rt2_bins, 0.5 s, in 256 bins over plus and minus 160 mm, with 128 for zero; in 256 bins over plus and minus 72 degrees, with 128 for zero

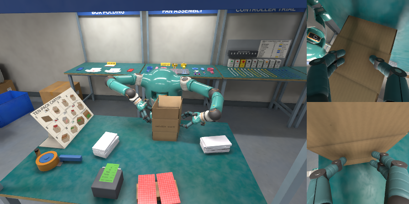R 581 39 132, 9 70 -71, 99 -13 -1, 58, tips 0 -36 145, 12 40 147, -12 37 146. L 565 249 129, -29 -81 -50, 93 -11 -35, 58, tips 0 36 144, 12 -38 146, -12 -40 146. Base. Camera 1512 285 765, -86 -22 -46, -24 97 -1

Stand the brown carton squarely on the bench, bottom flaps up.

0 128 123 128 128 128 128 132 128 126 128 128 126 128 128 128 128 128 132 128 128 128 128 132 128 130 129 128 128 128 128 131 128 128 128 128
